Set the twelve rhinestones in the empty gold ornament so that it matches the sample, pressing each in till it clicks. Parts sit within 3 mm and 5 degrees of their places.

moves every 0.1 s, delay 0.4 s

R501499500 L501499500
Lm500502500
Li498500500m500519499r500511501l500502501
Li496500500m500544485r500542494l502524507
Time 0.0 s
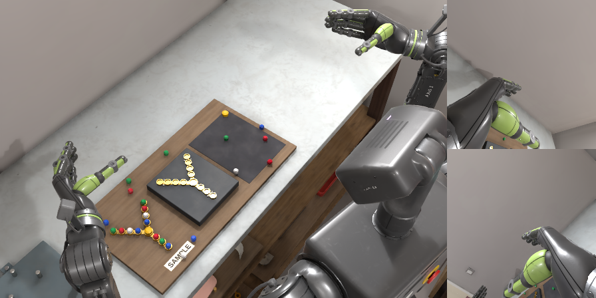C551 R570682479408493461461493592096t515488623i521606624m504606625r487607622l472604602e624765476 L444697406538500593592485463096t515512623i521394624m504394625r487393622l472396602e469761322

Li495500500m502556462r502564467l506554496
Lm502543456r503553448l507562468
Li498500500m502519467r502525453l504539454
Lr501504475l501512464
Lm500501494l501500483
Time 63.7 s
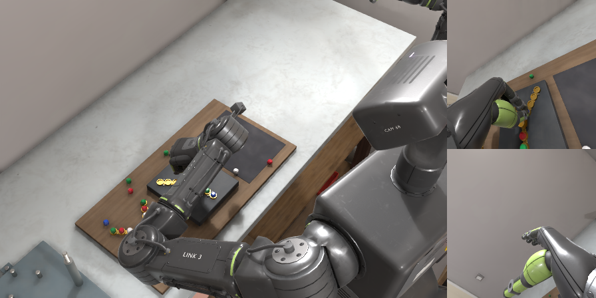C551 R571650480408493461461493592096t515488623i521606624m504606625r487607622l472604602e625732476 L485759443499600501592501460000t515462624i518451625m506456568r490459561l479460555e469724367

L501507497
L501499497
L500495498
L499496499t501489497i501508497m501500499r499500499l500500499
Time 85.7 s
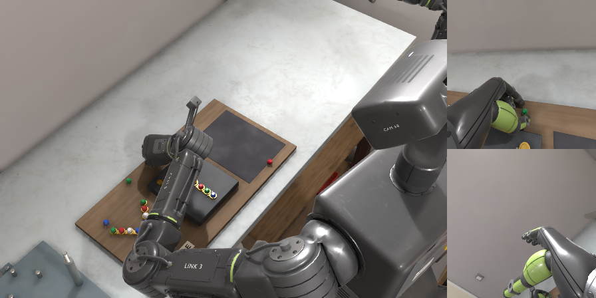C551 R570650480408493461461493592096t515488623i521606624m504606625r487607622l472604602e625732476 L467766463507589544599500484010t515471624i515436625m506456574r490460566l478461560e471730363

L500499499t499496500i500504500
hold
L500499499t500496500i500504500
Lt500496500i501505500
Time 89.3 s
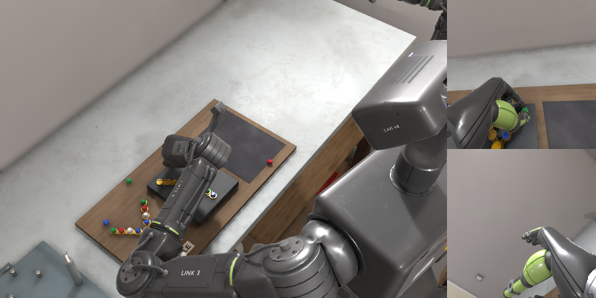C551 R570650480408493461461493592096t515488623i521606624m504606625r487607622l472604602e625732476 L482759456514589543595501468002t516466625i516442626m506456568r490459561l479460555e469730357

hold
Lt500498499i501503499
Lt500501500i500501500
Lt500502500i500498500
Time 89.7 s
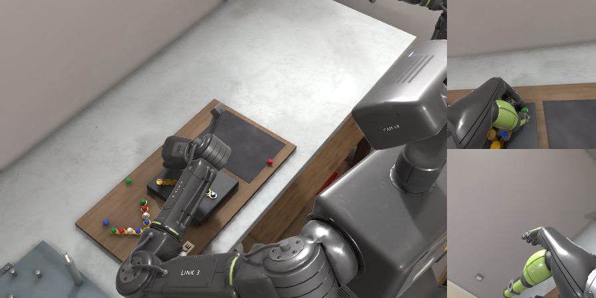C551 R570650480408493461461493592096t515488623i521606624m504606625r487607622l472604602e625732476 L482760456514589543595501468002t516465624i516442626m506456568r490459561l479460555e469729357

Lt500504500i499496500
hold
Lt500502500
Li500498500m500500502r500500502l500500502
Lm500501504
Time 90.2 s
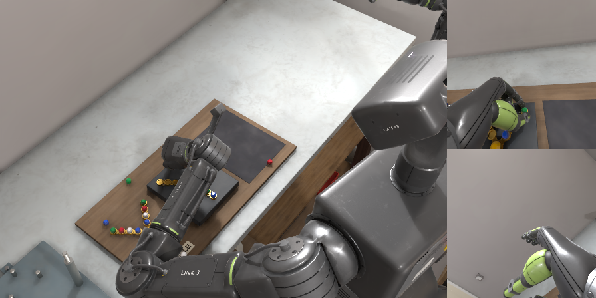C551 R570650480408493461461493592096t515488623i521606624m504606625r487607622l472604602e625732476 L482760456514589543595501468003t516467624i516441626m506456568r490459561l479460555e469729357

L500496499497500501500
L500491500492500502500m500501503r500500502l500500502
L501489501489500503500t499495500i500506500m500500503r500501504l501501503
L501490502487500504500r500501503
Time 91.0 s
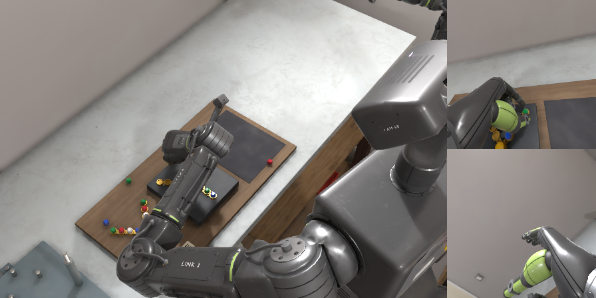C551 R570650480408493461461493592096t515488623i521606624m504606625r487607622l472604602e625732476 L482757456511594532595500468005t515468624i515439626m507457573r490459565l479461559e469727362

L501501501488500504500t500495500
L500503500492500503500t500498499i500504499
L499507499t501493497i501508497m500500498r500500498l500500498
L500512499499500501500t501495498i501506498m500500497r500500497l500500497
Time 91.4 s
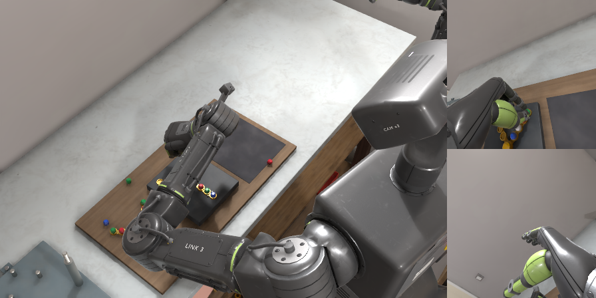C551 R570650480408493461461493592096t515488623i521606624m504606625r487607622l472604602e625732476 L482756457503599510595500467000t515462625i517447626m507457574r490460566l479461560e471722373

L500512499t501493498i501507498m500500497e501502500
L501511498t501492498i502508497m500500497r500500497l501500497
L501510497499500499500m500500497r500500497
Lm500500497l501499498
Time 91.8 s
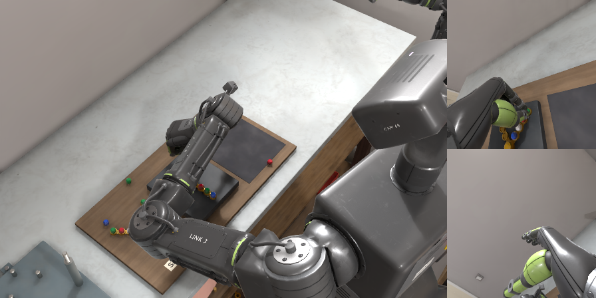C551 R570650480408493461461493592096t515488623i521606624m504606625r487607622l472604602e625732476 L482758457499600501595501468000t515461624i517450625m507457573r490460565l479461559e473720379

Lm500500497r500500497l500499498
L501505498
L501496498m500500497r500499498l500499498
L496489493500500499500t500496499i500504499m500500499r500499500l500500499
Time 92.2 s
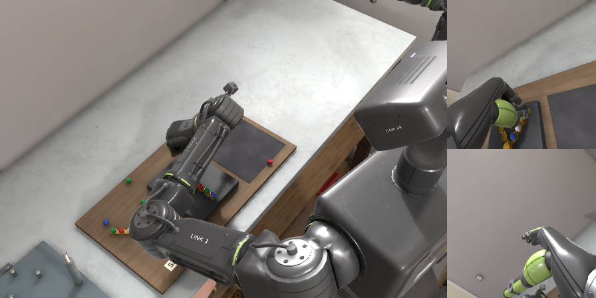C551 R571650479408493461461493592096t515488623i521606624m504606625r487607622l472604602e625732476 L482759457499600501595502468000t515460624i518449625m507456569r490460561l479461555e473720379

L487485483503499499500t500501500i500499500m500500503r500500502l500500502
L478487471505497499500t500512500i498485501m500500506r500501504l500501502
L472492464507495499500t500511500i498486501m500500506r500501504l500501505
L468496461509493499500i497485501m500500504r500500504e481500451
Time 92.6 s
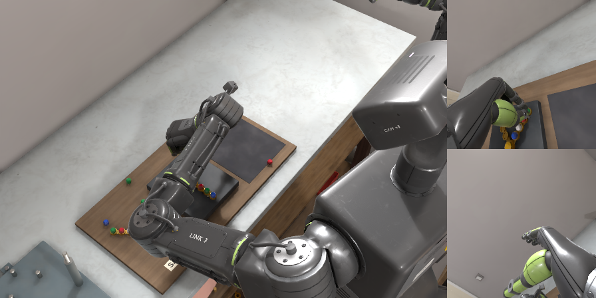C551 R570650480408493461461493592096t515488623i521606624m504606625r487607622l472604602e625732476 L482758457499600500595500468000t515460624i518449625m507456566r490459559l479459553e473720379

L467498461511492498500i499495499m500500503r500499503l500500504e484499448
L467500461512491498500r500500502e488500444
L468502461512490498500r500500502e492499442
L468503462513491498500e497496443
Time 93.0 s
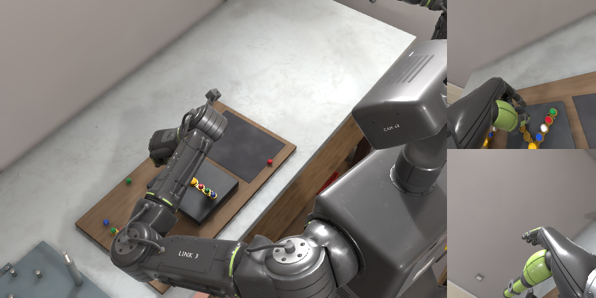C551 R570650480408493461461493592096t515488623i521606624m504606625r487607622l472604602e625732476 L472753444501600508596502473007t515469624i516437627m507457572r490460563l479461556e467720366

L467505463512491498500e500493444
L467507464511492499500e502488447
L468510466510493499500e505487453
L473513473508494499500e505488464
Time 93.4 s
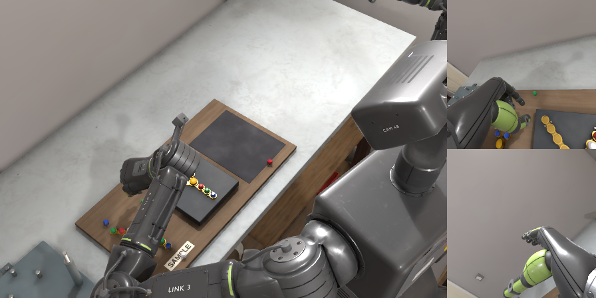C551 R570650480408493461461493592096t515488623i521606624m504606625r487607622l472604602e625732476 L457754428501596526599502487010t515471624i516435626m507457574r491460566l478460559e461719342

L481513483506496499500
L489510491503498500500
hold
L500500499500499500500
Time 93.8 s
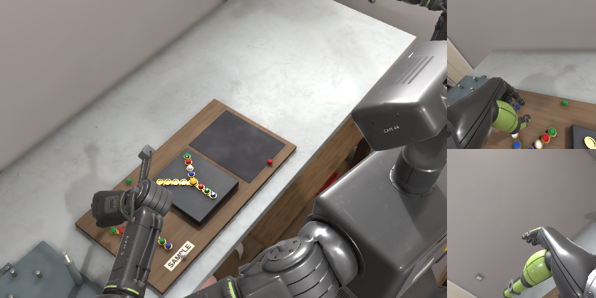C551 R570650479408493461461493592096t515488623i521606624m504606625r487607622l472604602e625732476 L443758414500591542600501499010t515471624i516435626m507457574r490460566l478460559e462715318

hold
hold
L497503500
L493508501
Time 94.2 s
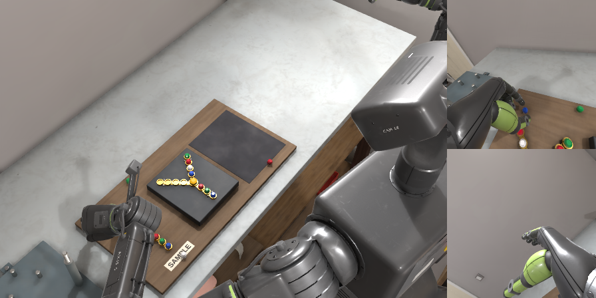C551 R570650480408493461461493592096t515488623i521606624m504606625r487607622l472604602e625732476 L439762410499589545600500502010t515471624i516435626m507457574r490460566l478460559e464713312

L495508501
L498507500
L500505500
L500503499
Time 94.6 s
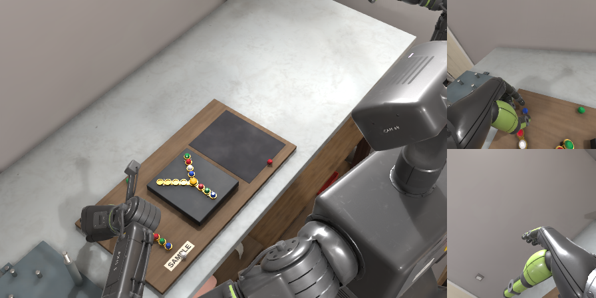C551 R570650480408493461461493592096t515488623i521606624m504606625r487607622l472604602e625732476 L438763411499589545600500502010t515471624i516435626m507457574r490460566l478460559e464713312

L500501499
hold
hold
Lt500495500i500506500
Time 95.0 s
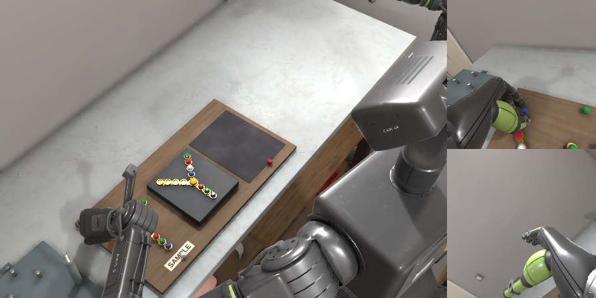C551 R570650480408493461461493592096t515488623i521606624m504606625r487607622l472604602e625732476 L437766411499589545600500502010t515471624i516435626m507457574r490460566l478460559e464715313

hold
Lt499494500i500506500
Lt499495500i500506500
Lt499495500i501506500
Lt499497499i500503499
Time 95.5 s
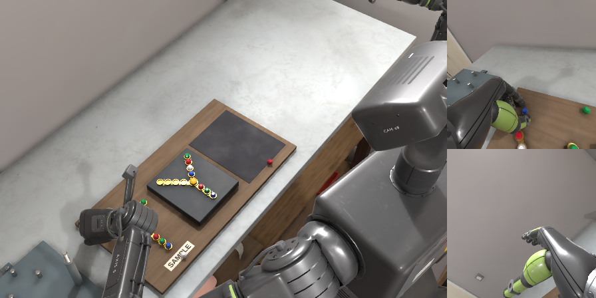C551 R570650480408493461461493592096t515488623i521606624m504606625r487607622l472604602e625732476 L437766411499589545600500502008t516470625i516438626m507457574r490460566l478460559e464715313

Lt500493497i501506497m500500499r500500499l501500499
Lt500491497i501508497m500500497r500500497l501500497
Lt500493498i501505498
Lt500495499i501504499m500500497r500500497
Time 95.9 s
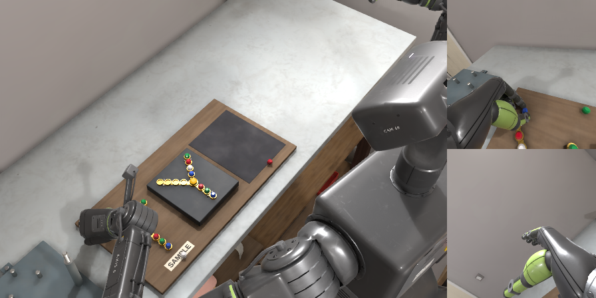C551 R570650480408493461461493592096t515488623i521606624m504606625r487607622l472604602e625732476 L437766411499589545600500502002t516467625i516442627m507457574r490460566l478460559e464715313

Lm500500497r500500497l500500498
Lm500500497
Lr499499498
hold
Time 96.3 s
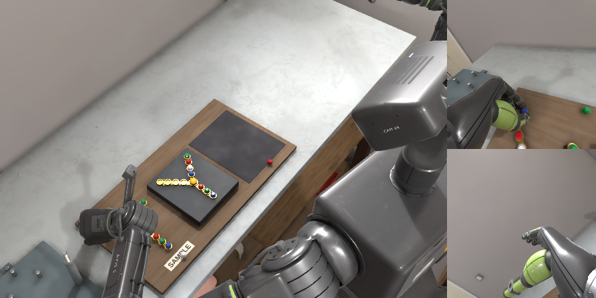C551 R570650480408493461461493592096t515488623i521606624m504606625r487607622l472604602e625732476 L437766411499589545600500502001t516466625i516443626m507456572r491460563l479460557e464715313

hold
L502491501500507500500
L506483503500514500500
L514478508501517501500
L523477512501518500500
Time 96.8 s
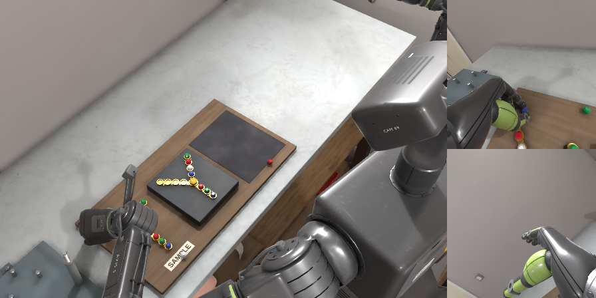C551 R570650480408493461461493592096t515488623i521606624m504606625r487607622l472604602e625732476 L436766411499589545600500502002t516466625i516442626m507456568r490459561l479460555e464715313

L530480516500518500500
L534485519500519500500
L536490520500520500500
L535493520500519500500
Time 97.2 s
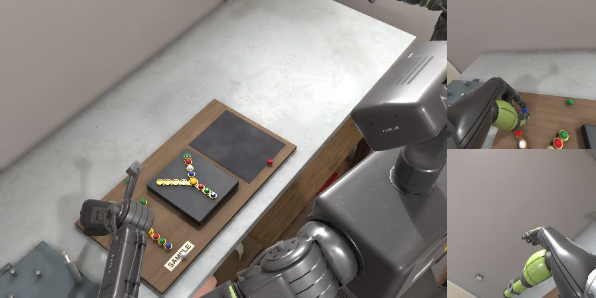C551 R570650479408493461461493592096t515488623i521606624m504606625r487607622l472604602e625732476 L441760414508589545598500482002t515466625i516442626m507456568r490459561l479460555e463711311

L537495521500519500500e496503515
L536497520500519500500
L534500519500518500500
L532503518500518500500
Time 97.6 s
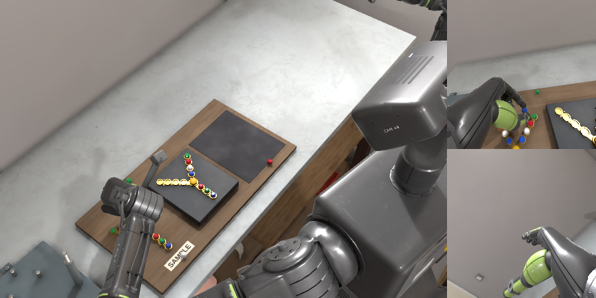C551 R570650480408493461461493592096t515488623i521606624m504606625r487607622l472604602e625732476 L456754422520589540589500454002t515466625i516442626m507456568r490459561l479460555e462710313

L524505513501517500500
L515506508501515499500
L507504503500509499500t502495499
hold
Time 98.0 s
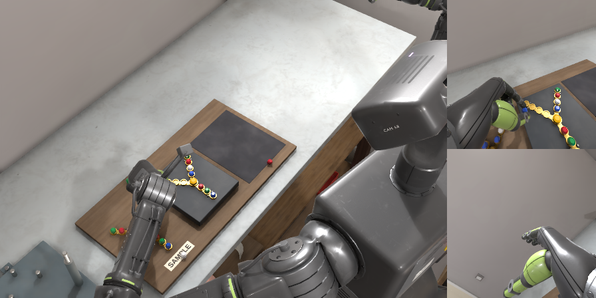C551 R570650480408493461461493592096t515488623i521606624m504606625r487607622l472604602e625732476 L472754431531589533572500431002t515466625i516442626m507456568r490459561l479460555e461713321

L500499499
hold
L501499500
L504501503
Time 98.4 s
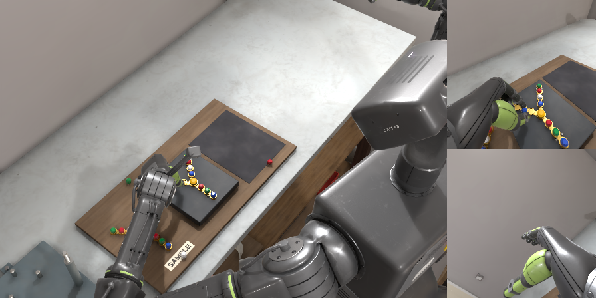C551 R570650480408493461461493592096t515488623i521606624m504606625r487607622l472604602e625732476 L478756434537589527559500419002t516466625i516442626m507456568r490459561l479460555e461714325

L508504506
L507505505
L505505503
L503504501
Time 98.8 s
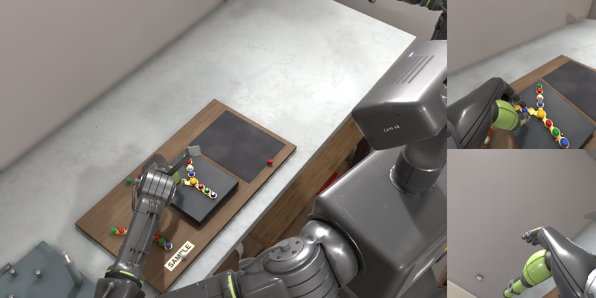C551 R570650480408493461461493592096t515488623i521606624m504606625r487607622l472604602e625732476 L478756434537589527559500419002t516466625i516442626m507456568r490459561l479460555e461714325

L501504500
L500504499
L500503499
hold
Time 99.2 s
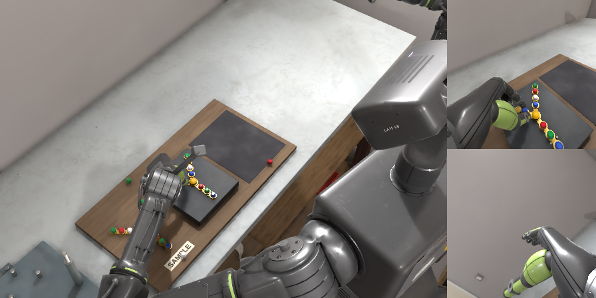C551 R570650480408493461461493592096t515488623i521606624m504606625r487607622l472604602e625732476 L480759436537589527559500419002t516466625i516442626m507456568r490459561l479460555e461717328

hold
hold
Lt500498499i500503499
Lt500501500i500501500
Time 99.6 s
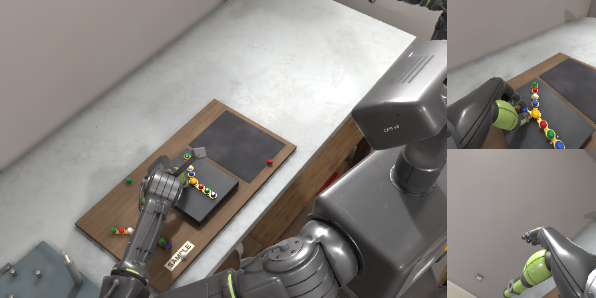C551 R570650480408493461461493592096t515488623i521606624m504606625r487607622l472604602e625732476 L480761436537589527559500419002t517466625i516442626m507456568r490459561l479460555e461718328

Lt500502500i500498500
Lt500504500i500496500
Lt500504500i499495500
Lt500502500
Lm500500502r500500502l500500502
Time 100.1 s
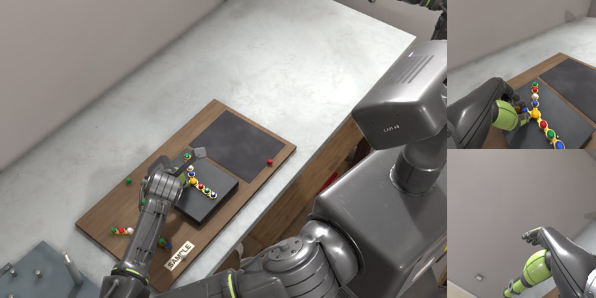C551 R570650480408493461461493592096t515488623i521606624m504606625r487607622l472604602e625732476 L480761436537589527559500419003t516467625i516442626m507456568r490459561l479460555e461718328

Lt499499500m500501503r500501503
L501497500499500503500m500501504l500500503
L502492500496500507500m500500502r500500502
L503489501493500509500t499494500i501508500m499499503r500500503l501501502
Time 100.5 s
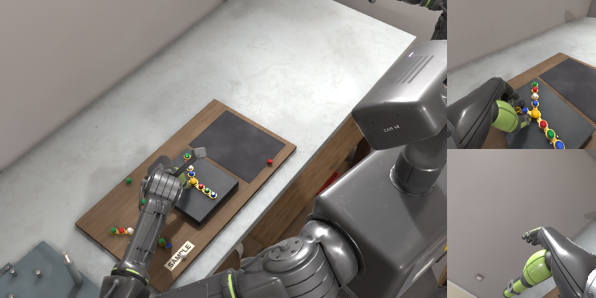C551 R570650480408493461461493592096t515488623i521606624m504606625r487607622l472604602e625732476 L480761436537589527559500419009t516470625i515437626m507456568r490459561l479460555e461718328

L503490501491500511500
L503494501491500512500t500494499i501508499
L503497501491500512500t500494500i501508499m500500501e497496522
L503499501491500513500t500495500
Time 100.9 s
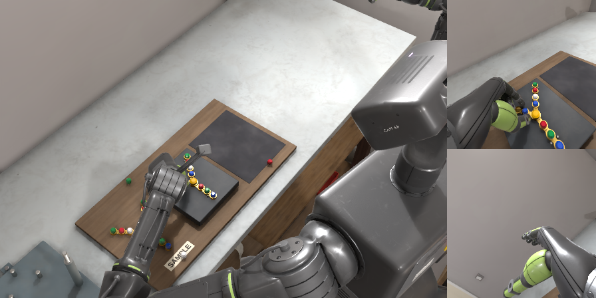C551 R570650480408493461461493592096t515488623i521606624m504606625r487607622l472604602e625732476 L480759436531592523559501419008t515470625i515436626m507457572r490460564l478460558e461718330

L503499501490500515500t500496500
L502499501491500512500i500503499
L501499500t501494498i501507498m500500499r500499499l500499499
Lt501492497i502509497m500500497r500500497l500500497
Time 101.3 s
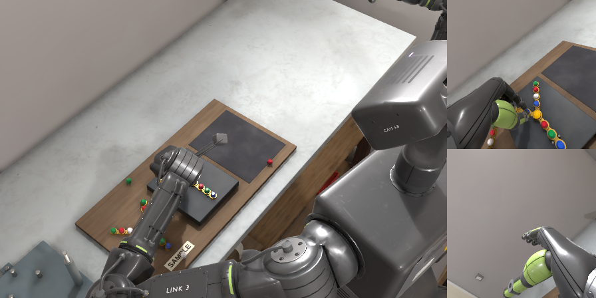C551 R570650480408493461461493592096t515488623i521606624m504606625r487607622l472604602e625732476 L481757437513599510559500419000t515462625i516446626m506456574r490460566l479461559e460716339

Lt500495498i501506498
Lm500500497r500500497l500500497
Lm500500497r500499498
L500500499i501504499m500500497r500499498l500499499
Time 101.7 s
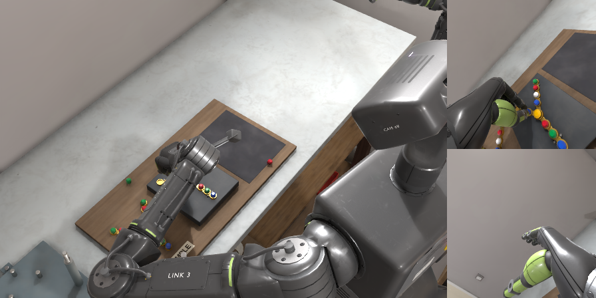C551 R570650480408493461461493592096t515488623i521606624m504606625r487607622l472604602e625732476 L481757437500600500559500419000t515460625i517449626m506457574r490460565l479461559e460716348

L500502500
L500505500t501496499r500499499
L500510499
L501514498t501494498i501506498
L501514498499500500500t501492497i501507497m500499498r500500498l501499498
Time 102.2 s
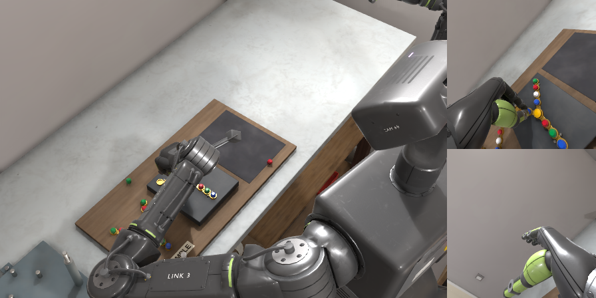C551 R570650480408493461461493592096t515488623i521606624m504606625r487607622l472604602e625732476 L481757437500600500559500419000t515460624i517449625m506456569r490459562l478461555e460716348

Li501508497r500499498
Lt501492498m500500497r500499497
Lm500500498l500499498
L500510497
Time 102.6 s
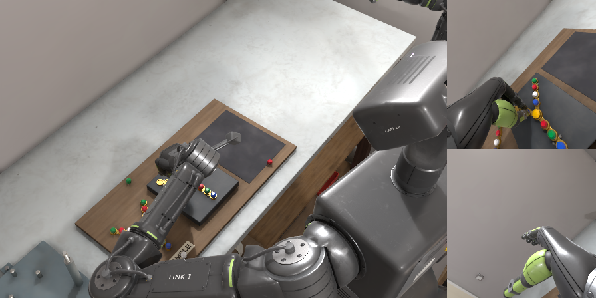C551 R571649479408493461461493592096t515488623i521606624m504606625r487607622l472604602e625732476 L481759437499600502559502419000t515461624i517450625m506456569r490459561l478460555e460717347

L500502497
L500492496
L501487485500501498500t501497499i500503499m500500502r500501502l501500501
L502485472502503496500t501505500i499493500m500501505r499500504l501501504
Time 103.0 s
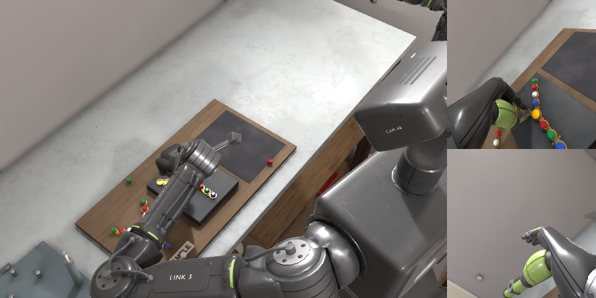C551 R571650479408493461461493592096t515488623i521606624m504606625r487607622l472604602e625732476 L481759438499600502559502419000t514460624i517449625m506456566r490458558l479459553e461717348

L502489460504505494500t501511500i498486500m500500506r500501504l501502506e494485450
L501494453505506491500t500511500i497485501m500500506r500503504l500501503
L501498451506507489500i499491500m500500502r500502504l499501502
L501501451507508487500m500500502l500500502
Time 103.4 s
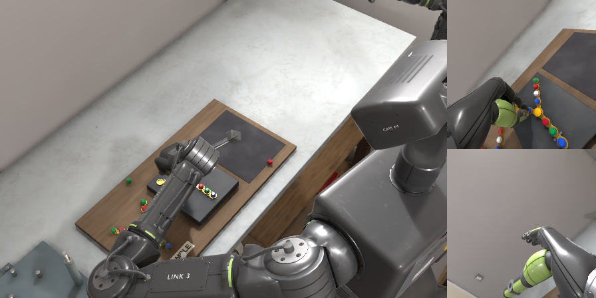C551 R570650480408493461461493592096t515488623i521606624m504606625r487607622l472604602e625732476 L481756435501600500559500419000t514460624i517449625m506456565r490458558l479458552e460715345

L501503452507508486500i500500499m500500502l500501503
L501505453507508487500r500499501l500500502
L500508455507508488500r500499501
L499512459506507489500
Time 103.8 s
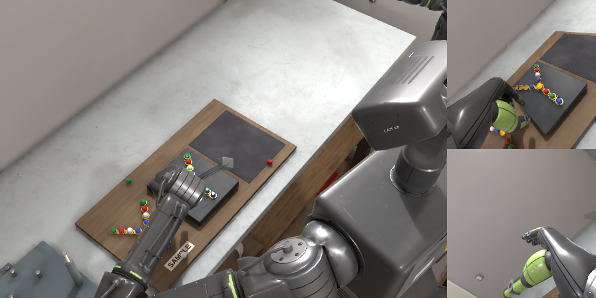C551 R570650479408493461461493592096t515488623i521606624m504606625r487607622l472604602e625732476 L482754416513599507551499414009t515470624i515435626m506456572r490461563l479460557e460708319

L498515473504504492500l501500500
L497515487503502495500
L498510495
hold
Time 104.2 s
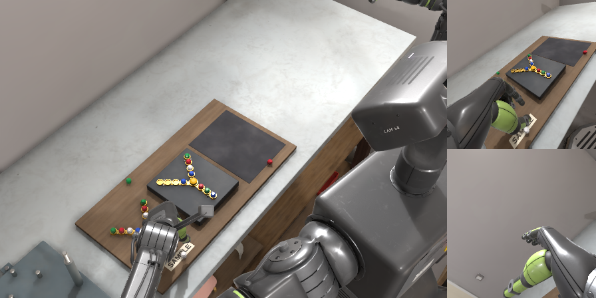C551 R570650479408493461461493592096t515488623i521606624m504606625r487607622l472604602e625732476 L484756395534593514540499408010t515471624i515435625m506456574r490460565l478461560e469691293

hold
hold
L500503504
L499508508
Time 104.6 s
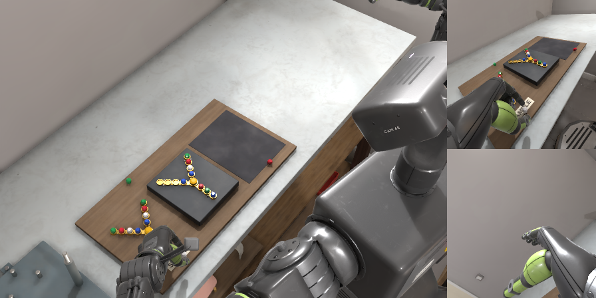C551 R570650479408493461461493592096t515488623i521606624m504606625r487607622l472604602e625732476 L483762388542589517536501407011t515471624i515435625m506456574r490460566l479460560e473686288

L499509506
L500507503
L500505501
L501504500
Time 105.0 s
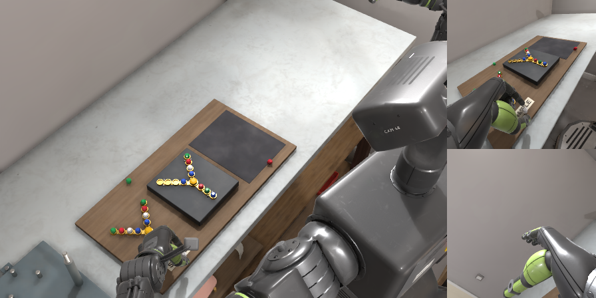C551 R570649479408493461461493592096t515488623i521606624m504606625r487607622l472604602e625732476 L483763389542589517536500407011t515471624i515435625m506456574r490460566l479460560e472687289

hold
hold
hold
Lt500496500i500504500
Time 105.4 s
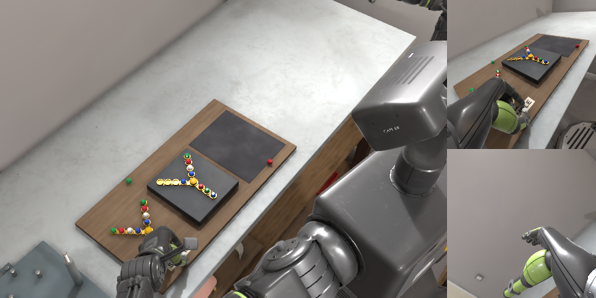C551 R570650479408493461461493592096t515488623i521606624m504606625r487607622l472604602e625732476 L483766390542589517536500407011t515471624i515435625m506456574r490460566l479460560e471690291

L500499500
Li500504500
Lt500496500i501504500
Lt500497500i500504500
Lt500496500i501504500
Lt500499500i500501500
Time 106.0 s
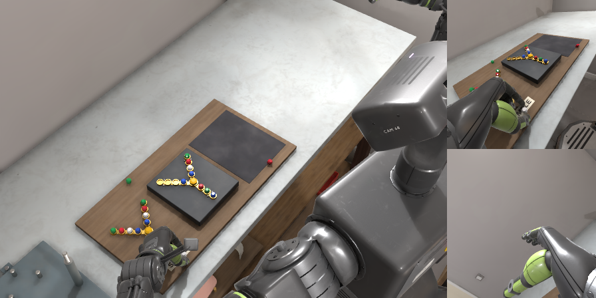C551 R570650479408493461461493592096t515488623i521606624m504606625r487607622l472604602e625732476 L483766390542589516536500407007t515469624i515438625m506456574r490460566l479460560e470691291

Lt500495498i501505498m500500498r500500498l500500499
Lm500500497r500500497l500500497
Lt500494498i500506498
Lt500495499i500504499m500500497r500500497
